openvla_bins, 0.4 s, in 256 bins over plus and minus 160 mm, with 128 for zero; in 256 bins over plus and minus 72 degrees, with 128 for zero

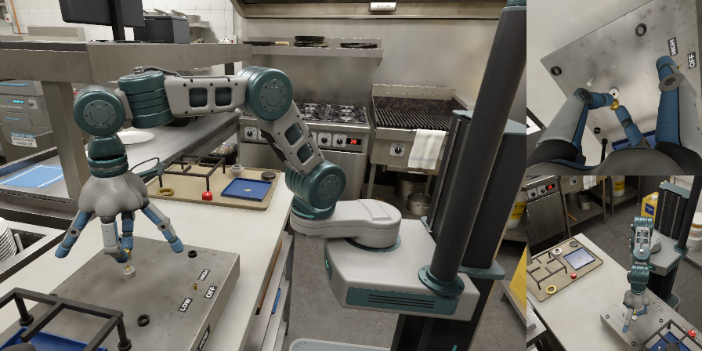R -261 139 590, -2 92 39, 13 39 -91, 11, tips 0 -15 156, 98 0 156, 0 16 157, -109 0 151. Base. Camera 1400, 2 -92 -39

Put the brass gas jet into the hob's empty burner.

128 139 134 128 128 128 0 128 128 128 128 128 128 128 128 128 128 128 128 128 128 128
